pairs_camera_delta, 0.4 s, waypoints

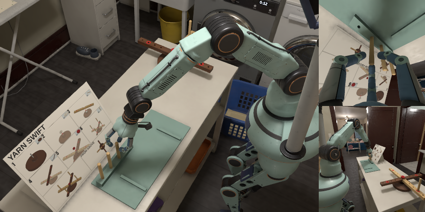R -163 148 1269, -37 67 64, -24 60 -77, 33, tips 0 -24 147, 21 12 146, -21 12 147. Base. Camera 1182, 0 -65 -76

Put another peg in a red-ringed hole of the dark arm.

position x=+1 y=+32 z=+38 rotation rx=+0.0 ry=-0.1 rz=+0.1 grip=-1 thumb thumb_x=+0 thumb_y=+0 thumb_z=+0 index index_x=+0 index_y=+0 index_z=+0 middle middle_x=+0 middle_y=+0 middle_z=+0
